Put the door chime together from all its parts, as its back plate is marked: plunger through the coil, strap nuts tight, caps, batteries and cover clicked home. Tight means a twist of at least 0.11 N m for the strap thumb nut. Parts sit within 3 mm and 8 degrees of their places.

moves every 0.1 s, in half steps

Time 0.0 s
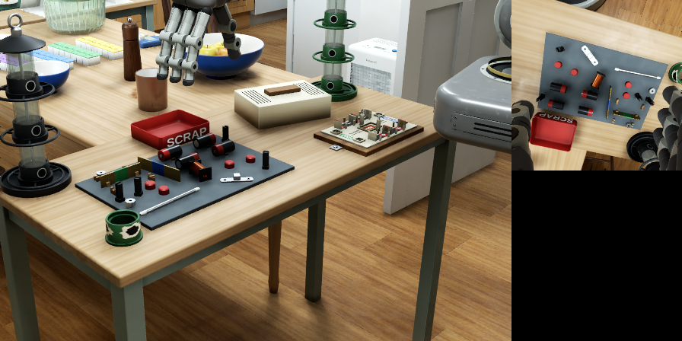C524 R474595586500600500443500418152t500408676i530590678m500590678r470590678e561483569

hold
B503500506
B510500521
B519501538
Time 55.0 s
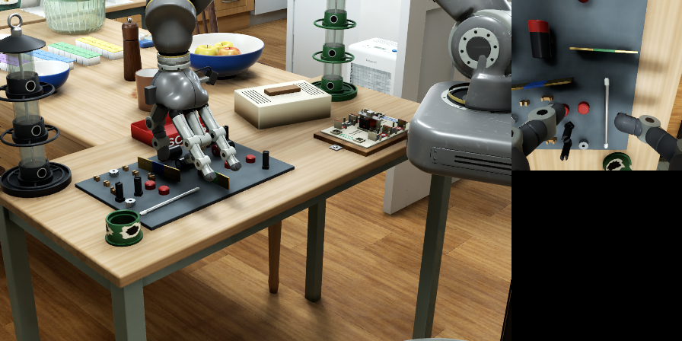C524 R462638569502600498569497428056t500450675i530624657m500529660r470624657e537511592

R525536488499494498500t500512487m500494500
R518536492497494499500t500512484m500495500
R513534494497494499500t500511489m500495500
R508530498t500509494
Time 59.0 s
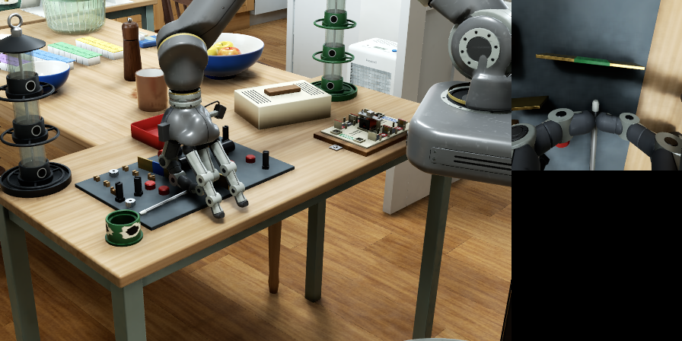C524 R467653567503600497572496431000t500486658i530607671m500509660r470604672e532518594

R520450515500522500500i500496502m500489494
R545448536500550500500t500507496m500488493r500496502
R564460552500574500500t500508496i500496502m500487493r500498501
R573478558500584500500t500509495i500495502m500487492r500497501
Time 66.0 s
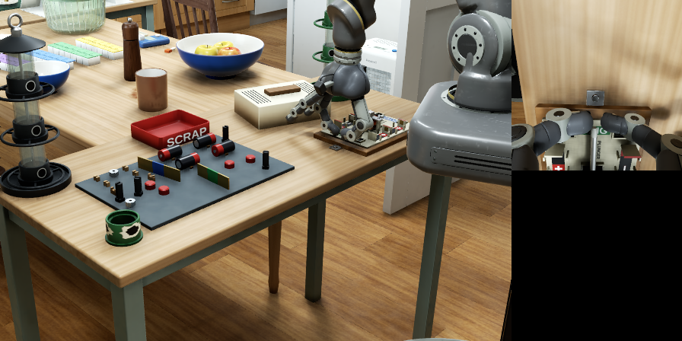C524 R546651632497600503431495572006t500484658i530624657m500514660r470624657e571493595

Rt500503500m500495500
Rt500504500m500495500
Rt500504500m500495500
Rt500504500
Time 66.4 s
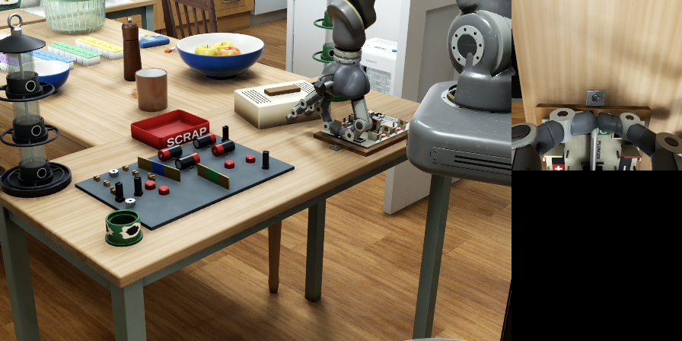C524 R546651632497600503431495572000t500488658i530624657m500509660r470624657e571493595

R504500505t500501499m500498499
R512500512t500502498i500495504m500496498r500495504
R519500518i500494505r500493506
R520500519t500502499i500494505r500492506
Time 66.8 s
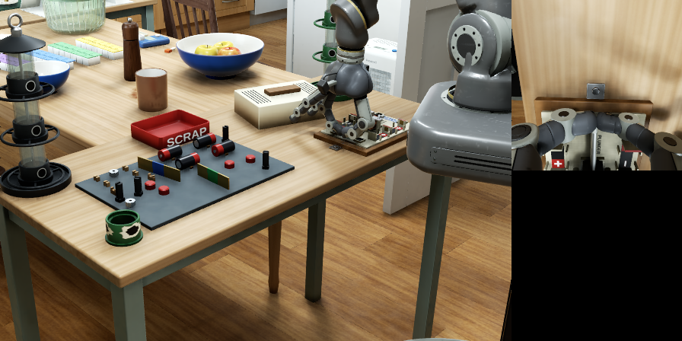C524 R548651634497600503431496572000t500488658i530620660m500508660r470621660e573493596

R517500517i500494505r500492506
R511500510i500494505r500493505
R507500506t500502499i500493505m500497498
R503500503m500498499r500496503
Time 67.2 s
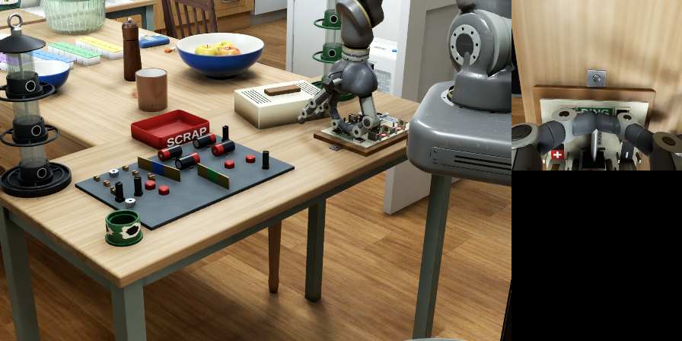C524 R551652637497600503431495572000t500489658i530613666m500507660r470612667e574493597

hold
Rr500499501
R499500498t500501499
R497500497
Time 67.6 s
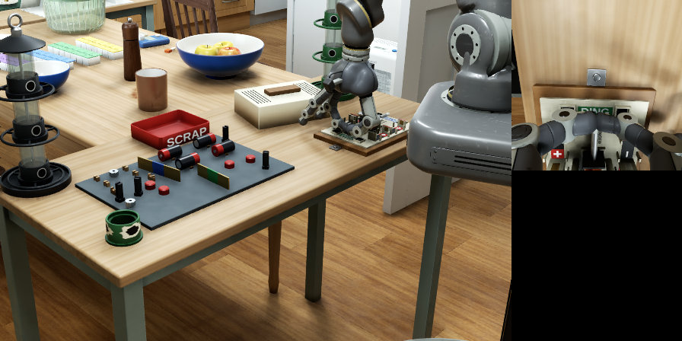C524 R551652637497600503431496572000t500489658i530611668m500507660r470610668e574493597

R496500495
hold
hold
Rt500502499i500499501m500497498
Ri500498502m500496498r500499501
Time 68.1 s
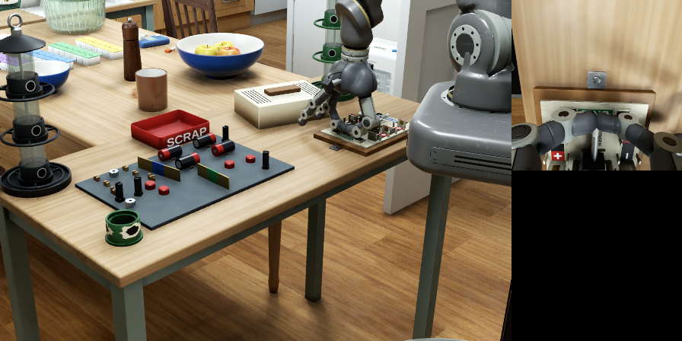C524 R550652636497600503431495572000t500488658i530610668m500508660r470610668e574493597

R497488497500498500500t500501499i500499500m500498498r500500499
R488466492t500495500i500506496m500505499r500506495
R464460475500494500500t500487501i500513490m500514500r500513490
R433468450498486501500t500485502i500514489m500516500r500513491
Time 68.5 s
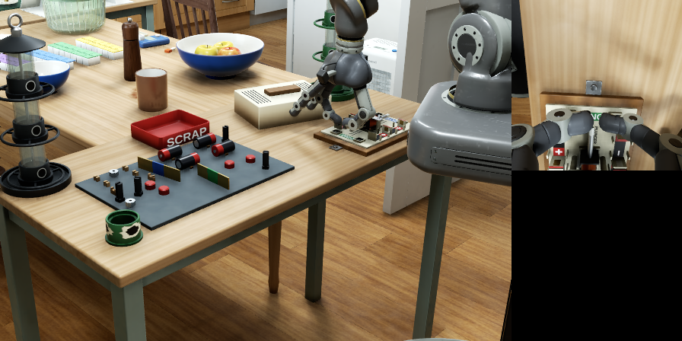C524 R545645632497600503428495569011t500481658i530618663m500516660r470619662e575490591

R410482434500480500500t500489501r500509493
R400494427500478500500t500494499e464500475
R397500426500476500500
R400500427498474501500
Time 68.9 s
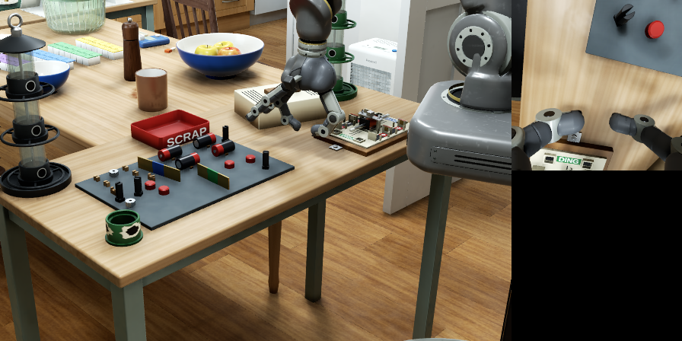C524 R522644616497600503417496555028t500474657i530624657m500525660r470624657e567489584

R400500427498472501500
R400500427500472500500
R398500428500470500500
R400500427498470501500
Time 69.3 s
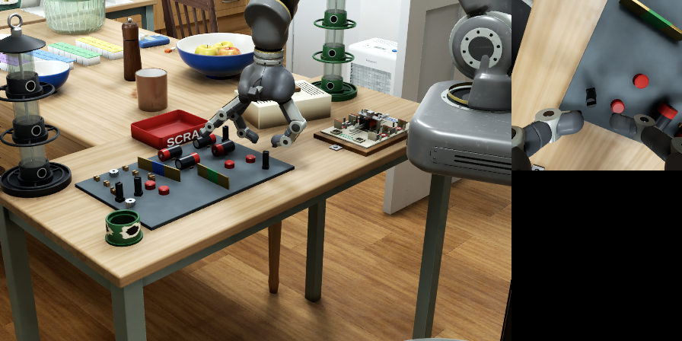C524 R500644599497600502406496535028t500473657i530624657m500525660r470624657e556493580

R402500427499470503500
R400500427499470503500
R400500427499470503500
R401500429500472500500
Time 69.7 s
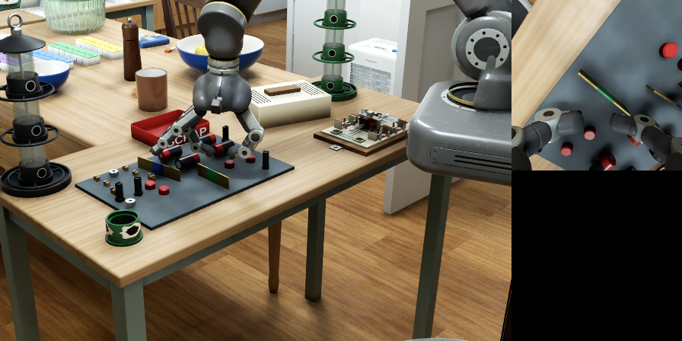C524 R478644583496600501401496512028t500473657i530624657m500525660r470624657e545498576

R400500427500472500500
R399500426499472503500
R400500427499474503500
R401500429501478502500
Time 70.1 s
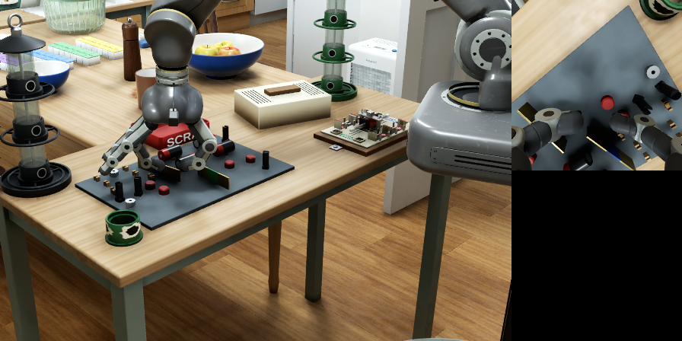C524 R458644568496600500400496494028t500473657i530624657m500525660r470624657e532507571

R406504431501480502500
R416510438499482503500
R440520455499488503500
R468532479
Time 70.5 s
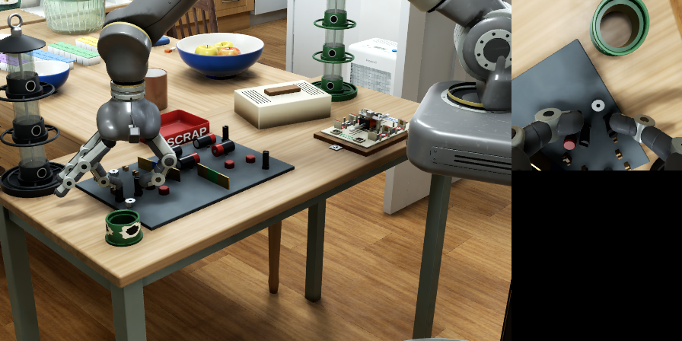C524 R439647554496600499402496480028t500473657i530624657m500525660r470625657e521518566

R491530495
hold
hold
R501500502500500500500
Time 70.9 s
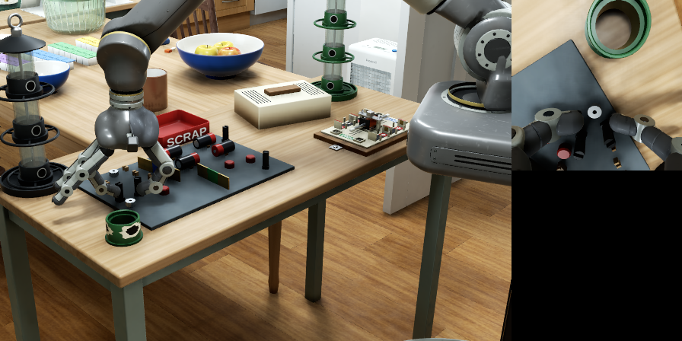C524 R438650554496600499402496480028t500473657i530624657m500525660r470625657e519521565

hold
hold
R503510501
R503522501
